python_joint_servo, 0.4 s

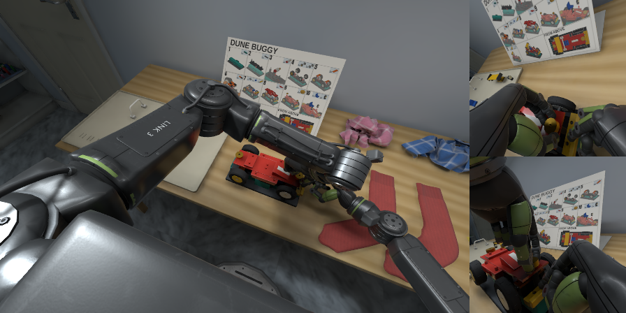R joints 16 40 -44 93 128 -24 -40, 441 -63 64, -5 85 -52, 89 28 37, 0, tips 21 44 80, 18 43 122, 6 43 75, -10 40 66, -22 39 60. L joints 78 -1 -101 90 52 -105 134, 441 -36 100, -1 0 -100, -74 -67 1, 17, tips 15 -30 124, 24 -63 125, 6 -62 124, -10 -40 61, -21 -39 55. Torso joints 446. Base. Head 22 55. Camera 88 26 625, 53 22 -82, 38 -93 0
right.servo_j([0.280, 0.707, -0.765, 1.624, 2.234, -0.423, -0.707])
right.gripper.move(0.000)
right.move_thumb(0.021, 0.044, 0.080)
right.move_index(0.018, 0.043, 0.122)
right.move_middle(0.006, 0.043, 0.075)
right.move_ring(-0.010, 0.040, 0.066)
right.move_little(-0.022, 0.039, 0.060)
left.servo_j([1.366, -0.018, -1.771, 1.564, 0.913, -1.834, 2.338])
left.gripper.move(0.017)
left.move_thumb(0.015, -0.030, 0.124)
left.move_index(0.024, -0.063, 0.125)
left.move_middle(0.006, -0.062, 0.124)
left.move_ring(-0.010, -0.040, 0.061)
left.move_little(-0.021, -0.039, 0.055)
torso.move(0.446)
base.move(0.000, 0.000, 0.000)
head.move(0.388, 0.955)

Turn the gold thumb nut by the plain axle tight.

right.servo_j([0.276, 0.707, -0.764, 1.614, 2.233, -0.427, -0.712])
right.move_index(0.018, 0.038, 0.120)
right.move_middle(0.006, 0.044, 0.075)
left.servo_j([1.457, 0.232, -1.879, 1.849, 0.704, -1.301, 1.678])
left.gripper.move(0.003)
left.move_thumb(0.016, -0.042, 0.121)
left.move_index(0.023, -0.058, 0.124)
left.move_middle(0.006, -0.058, 0.123)
left.move_ring(-0.010, -0.041, 0.057)
left.move_little(-0.021, -0.041, 0.052)
